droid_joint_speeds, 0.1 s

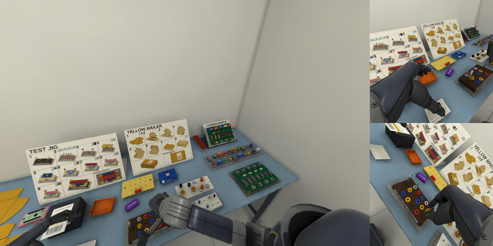R joints 43 24 -92 118 5 -85 34, 374 -11 112, -1 0 -100, 92 40 -1, 0, tips 15 35 125, 17 55 127, 7 45 65, -10 42 57, -22 42 52. L joints 100 38 -77 95 89 -77 -27, 412 304 147, 0 -56 -83, -94 29 -19, 96, tips 15 12 123, 21 -106 124, 4 -106 125, -13 -107 122, -28 -104 102. Torso joints 651. Base. Camera 117 -30 715, 80 -30 -53, -35 -94 0

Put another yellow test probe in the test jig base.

[-1.25, 0.10, 0.55, -0.53, -0.37, -0.10, 0.77, 1.00, 0.000, 0.000, 0.000, 0.000, 0.000, 0.000, 0.000, 0.000, 0.000, 0.000, 0.000, 0.000, 0.000, 0.000, 0.000, 0.00, -0.01, 0.00, -0.02, 0.00, 0.00, -0.02, 0.00, 0.000, 0.000, 0.000, 0.000, 0.000, 0.000, 0.000, 0.000, 0.000, 0.000, 0.000, 0.000, 0.000, 0.000, 0.000, 0.005, 0.000, 0.000, 0.00]
